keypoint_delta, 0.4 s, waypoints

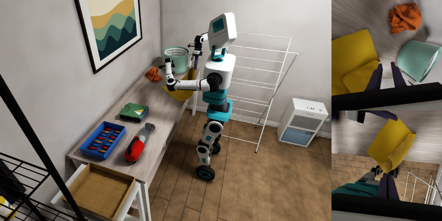R 276 851 1709, -7 98 -20, 39 21 90, 2. L 56 937 1791, 15 74 66, -37 -57 73, 29. Base. Camera 1111, 0 62 78, 100 0 0

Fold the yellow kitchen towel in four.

R500496500502501504498499496 L490494495497508493476506497 B500500500
